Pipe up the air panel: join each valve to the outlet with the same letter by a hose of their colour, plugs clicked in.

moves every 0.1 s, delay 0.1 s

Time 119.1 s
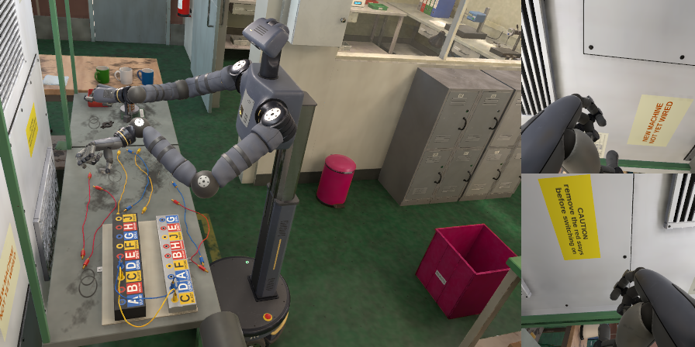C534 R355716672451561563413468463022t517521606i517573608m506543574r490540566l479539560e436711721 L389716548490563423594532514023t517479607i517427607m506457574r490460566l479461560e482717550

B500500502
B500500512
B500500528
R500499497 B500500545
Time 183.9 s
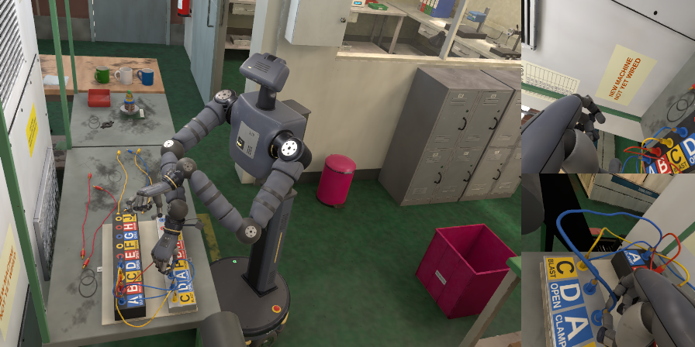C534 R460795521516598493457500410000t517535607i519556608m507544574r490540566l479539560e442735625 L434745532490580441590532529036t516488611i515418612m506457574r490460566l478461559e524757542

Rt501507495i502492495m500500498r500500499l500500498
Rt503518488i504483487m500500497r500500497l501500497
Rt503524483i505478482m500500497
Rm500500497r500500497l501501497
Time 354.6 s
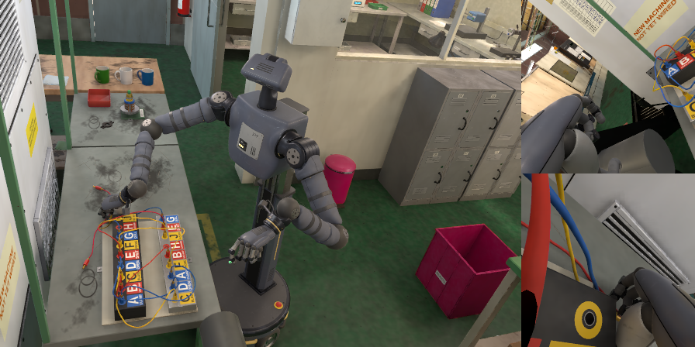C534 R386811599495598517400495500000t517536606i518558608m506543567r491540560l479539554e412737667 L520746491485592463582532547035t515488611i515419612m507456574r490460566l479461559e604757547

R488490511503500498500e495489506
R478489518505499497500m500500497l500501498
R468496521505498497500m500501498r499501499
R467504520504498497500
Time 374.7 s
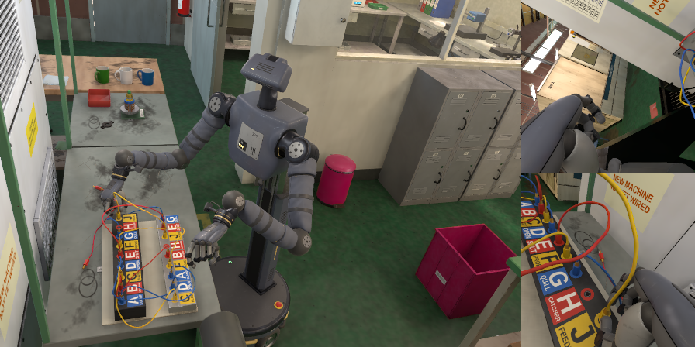C534 R398790584525595481442499418007t518531606i518563608m506544572r490541563l478540557e444774671 L490745484508583445573532560035t515488611i515419612m507456574r490460566l479461559e569757536

R501498500506501507500
R500499500r500499501l501500501
Rr500499501
hold
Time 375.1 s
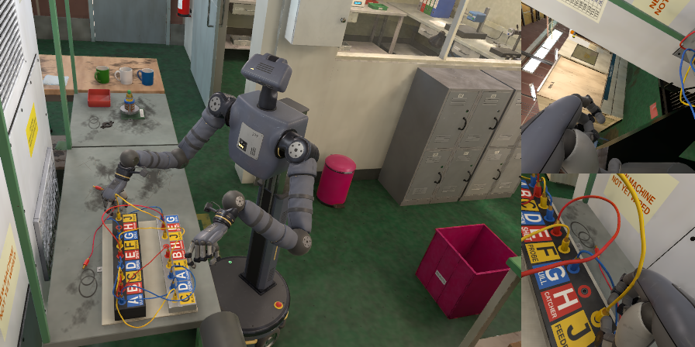C534 R397789584514598489442499419007t518531606i518563608m506543574r490540565l479540559e443773671 L490745484508583445573532560035t515488611i515419612m507456574r490460566l479461559e569757536

Rl500499501
Rt500504500i500496500
Rt500505500i500495500
Ri500495500
Ri501495500
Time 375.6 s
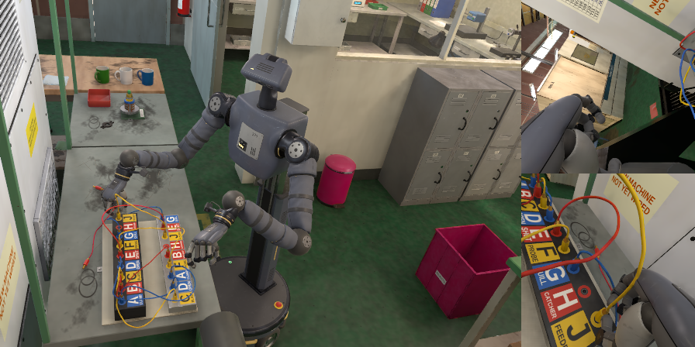C534 R397789584514598489442499419002t518534606i518559608m506543574r490540566l478539560e443773671 L490745484508583445573532560035t515488611i515419612m507456574r490460566l479461559e569757536

Rt500501500i501495500
Rt500501500i501495500
Rt500502500i499500500
Rt500503498i500496497l501500499
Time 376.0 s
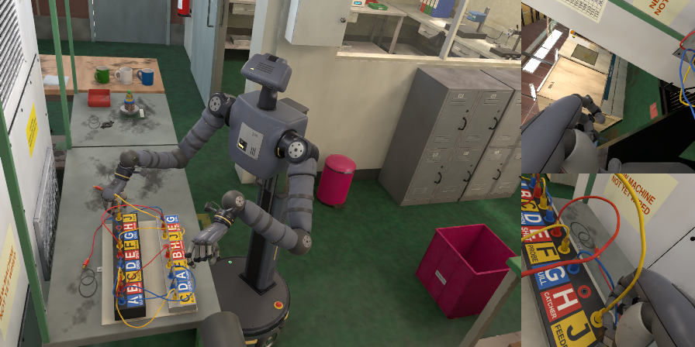C534 R397789584514598489442499419000t518536606i519555608m506543574r490540566l478539560e443773671 L490745484508583445573532560035t515488611i515419612m507456574r490460566l479461559e569757536

Rt502512492i503488491m500500498r500501498l501501498
Rt503520486i505480485m500500497r500500497l501500497
Rt503522484i505478483m500500497r500500497l501500497
Rt503523484m500500497r500500497
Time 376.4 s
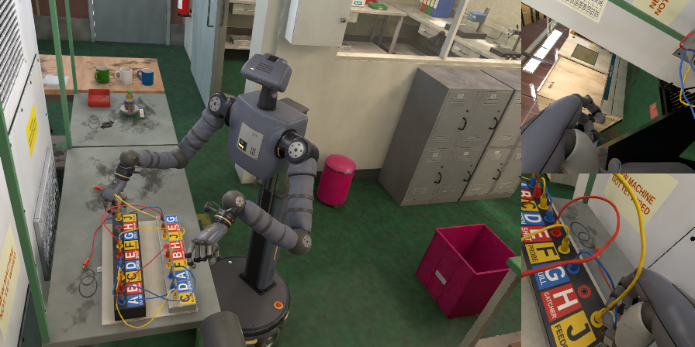C534 R397789584514598489442499419000t518536606i519555608m507543572r490540564l479539558e443773671 L490745484508583445573532560035t515488611i515419612m507456574r490460566l479461559e569757536

Rt503524483i505477482m500500497r500500497l501500497
R500502500m500500497r500500497
R500504500501499500500t504525482i506476481m500500497r500500497l500500498
R500507500
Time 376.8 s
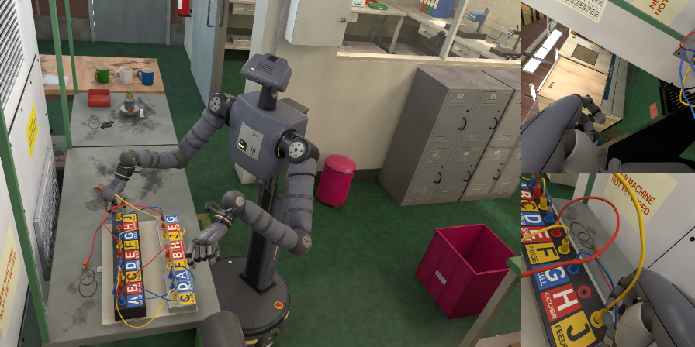C534 R397789584514598489442499419000t517536607i519554609m507544568r490540560l479539554e443773671 L490745484508583445573532560035t515488611i515419612m507456574r490460566l479461559e569757536

R500512501502500499500t504525482m500500497r500501498l500501498
R500516502502500498500
R500518502502500498500
R500517502502500498500m500501498r500501498l500501499
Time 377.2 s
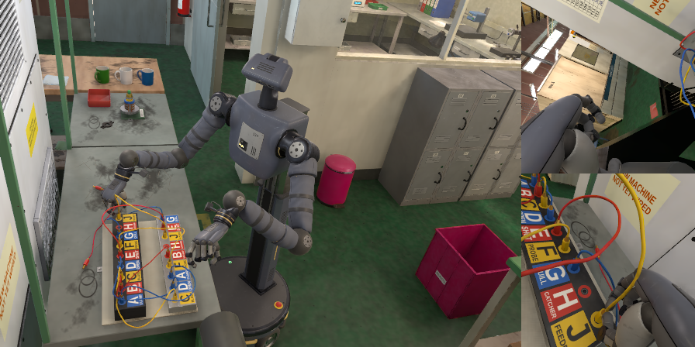C534 R397789584514598490442500418000t517536606i519554608m507544565r490540558l479540552e443773671 L490745484508583445573533560035t515488611i515419612m507456574r490460566l479461559e569757536

hold
L498501499500500500500
Rr499502499l500501499
R501513501t504525483i506477482r499501500l500501500
R501507500501500500500t502516492i503486491m500500502r500500501l500500501
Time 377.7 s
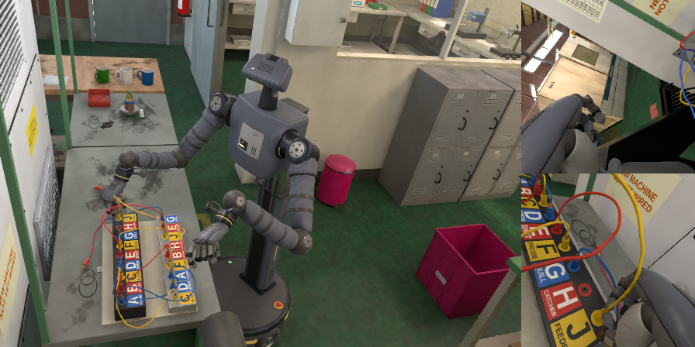C534 R397790584515598490442500418000t517536606i519554608m507545563r490542556l478541551e443773671 L490745484508583445573533560035t515488611i515419612m507456574r490460566l479461559e569758536

R502501500500500501500t500495502i499508501m500499507r500498506l501498505
R502500499t497479506i497525504m500500508
R501499499t497475505i496529504m500500507l501498506
R500497500t498483502i497519502m499500505r500500502l500499504
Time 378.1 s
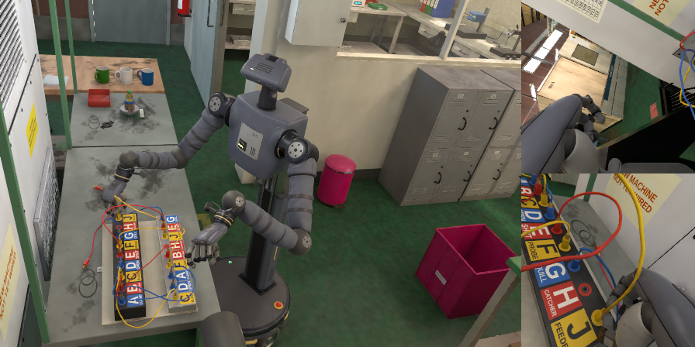C534 R397790584514598490442500418008t516530609i518563610m507544569r490540561l479540555e443773671 L489746484508583445573532560035t515488611i515419612m507456574r490460566l479461559e569758536

R498495502t500493499i499506500r500500502l500500503
R493485506500500501500m500500502r500500502
R488474510500499501500i500499500r500500502
R483466516501497504500r500500502
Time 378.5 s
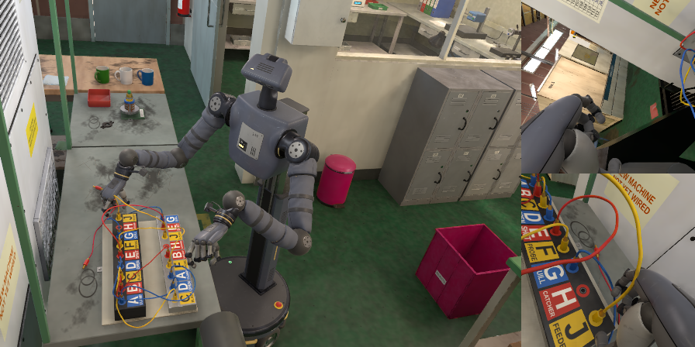C534 R396787585514599490442500418035t515513611i515582612m506544574r490540564l479539559e442772671 L490745484508583445573533560035t515488611i515419612m507456574r490460566l479461559e569757536

R480465520503494507500e481485506
R480475522504492510500
R481487522504491512500
R482495522504490513500
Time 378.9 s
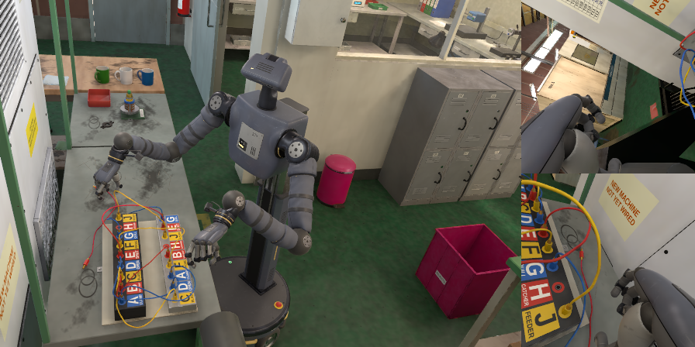C534 R387774593504600494449497414035t515512611i515581612m506544574r490540566l479539559e434766674 L490745484508583445573533560035t515488611i515419612m507456574r490460566l479461559e569757536

R482498522504490514500
R483500522503490514500
R484500521502491513500
R487500517501493511500
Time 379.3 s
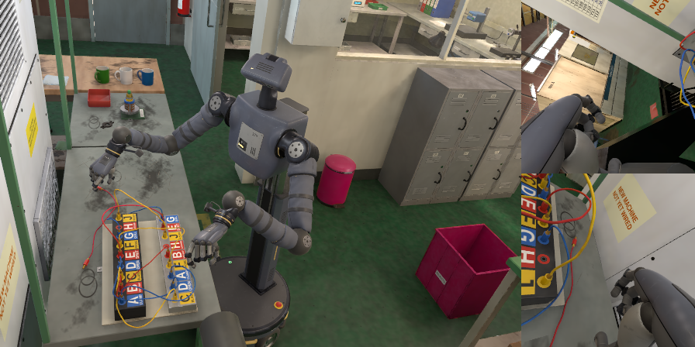C534 R378772602484599497464492407035t515512611i515581612m506544574r490540566l479539559e431764684 L490745484508583445573533560035t515488611i515419612m507456574r490460566l479461559e569757536

R490500512501495508500
R495500506501497504500
R499500501500499501500
hold
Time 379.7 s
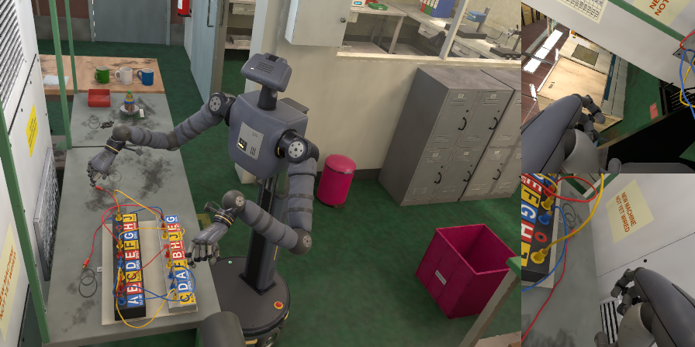C534 R373772607472596497473489404035t515512611i515581612m506544574r490540566l479539559e431763691 L490745484508583445573533560035t515488611i515419612m507456574r490460566l479461559e569757536

R500500500
B500500499
B500500492
B500500480
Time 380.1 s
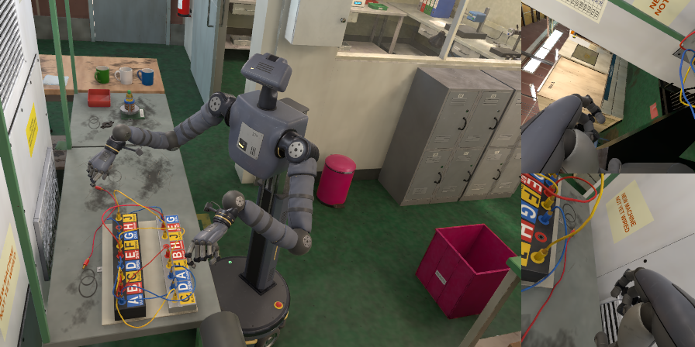C534 R373772608472596496473488404035t515512611i515581612m506544574r490540566l479539559e431763691 L489745484508583445573533560035t515488611i515419612m507456574r490460566l479461559e569757536

R500500501 L499500501 B500500465
R499500502 B500500451
R499500503 L498499502 B500500441
B500500434
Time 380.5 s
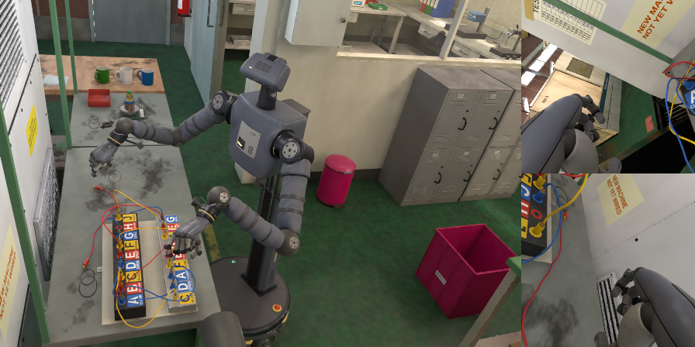C534 R368772632472596501459489409035t515512611i515581612m506544574r490540566l479539559e438763706 L466745493500583445581533549035t515488611i515419612m507456574r490460566l479461559e552757533

B500500430
L500500500 B500500428
B500500430
B500500435
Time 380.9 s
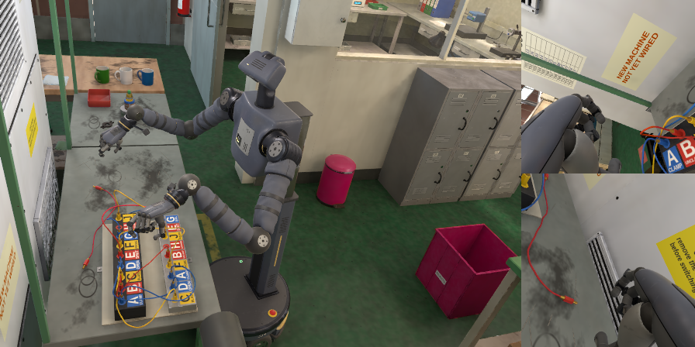C534 R368772665472596506443488419035t515512611i515581612m506544574r490540566l479539559e449763722 L437745510490583446589532533035t515488611i515419612m507456574r490460566l479461559e532757532

B500500443
B500500453
L501500499 B500500465
R500500498 B500500479
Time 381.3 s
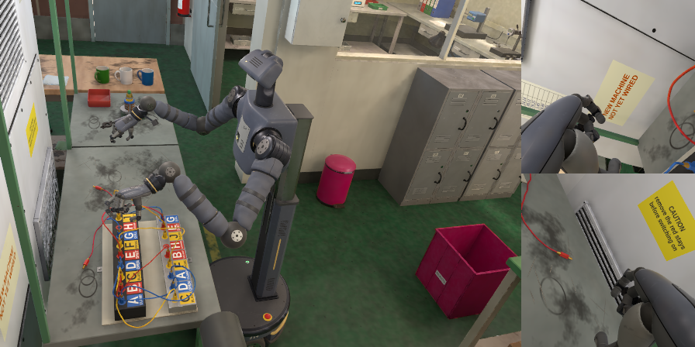C534 R373772693474596510430488429035t515512611i515581612m506544574r490540566l479539559e463763737 L415745529481583448593532518035t515488611i515419612m507456574r490460566l479461559e511757535

L501500498
R500500498 L502500497
hold
hold
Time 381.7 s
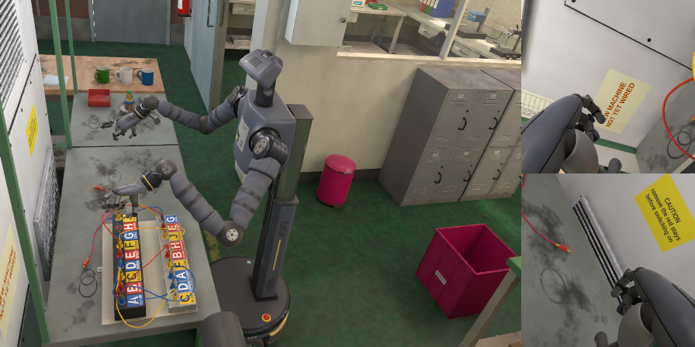C534 R374772696474596511429488431035t515512611i515581612m506544574r490540566l479539559e466763739 L413745531479583448593532515035t515488611i515419612m507456574r490460566l479461559e508757536

L500500501
hold
hold
hold
